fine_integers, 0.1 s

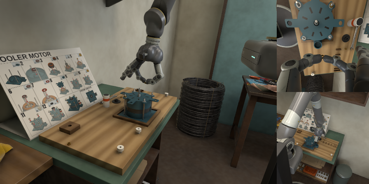R 513 -134 144, 10 -3 -99, 98 -18 11, 3, tips 0 -15 158, 30 106 171, 0 11 160, -30 105 171. Camera 305 635 379, 28 -90 -34, -95 -32 6
51295,-13397,14440,23461,19567,961,270,0,-1492,15800,3034,10554,17110,0,1108,15995,-3034,10537,17121

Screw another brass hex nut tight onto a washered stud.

48111,-9544,15229,20769,22725,985,0,0,-1198,15691,3034,10538,17122,0,762,15786,-3034,10506,17140
